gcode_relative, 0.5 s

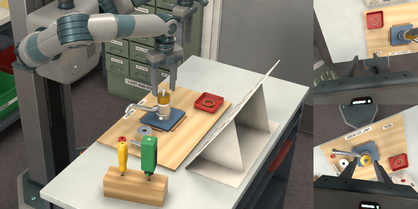R 553 -82 140, 0 0 -100, 47 88 0, 64. L 500 168 210, 0 0 -100, 1 -100 0, 58. Camera 1344 -1508 1150, -42 72 -55, 86 51 1

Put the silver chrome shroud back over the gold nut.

T1 G91 G1 X1.1 Y-21.6 Z30.7 A0.1 B-0.1 C51.2 S63.8
